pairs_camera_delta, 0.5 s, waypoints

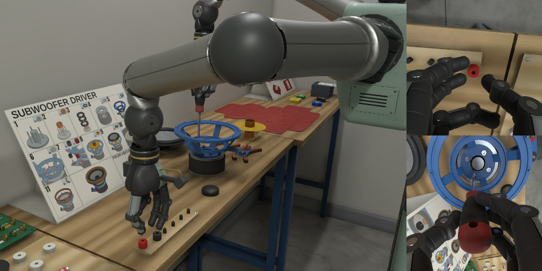R -10 -135 1216, -7 97 24, 78 21 -59, 26, tips 0 -22 145, 23 11 148, 0 21 146, -23 10 148. L -122 189 855, -2 95 31, -48 26 -84, 18, tips 0 18 145, 23 -15 147, 0 -17 146, -23 20 108. Base. Camera 1380, 3 -95 -32

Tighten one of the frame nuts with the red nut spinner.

R: position x=+2 y=+4 z=+0 rotation rx=-1.4 ry=+47.5 rz=+16.0 grip=-15 thumb thumb_x=+0 thumb_y=+12 thumb_z=-4 index index_x=+0 index_y=+0 index_z=+0 middle middle_x=+0 middle_y=-19 middle_z=-7 ring ring_x=+0 ring_y=+0 ring_z=+0 | L: position x=+0 y=+0 z=+0 grip=-1 thumb thumb_x=+0 thumb_y=+0 thumb_z=+0 index index_x=+0 index_y=+0 index_z=+0 middle middle_x=+0 middle_y=+0 middle_z=+0 ring ring_x=+0 ring_y=+0 ring_z=+0 | base forward=+0 left=+0 turn_left=+0.0
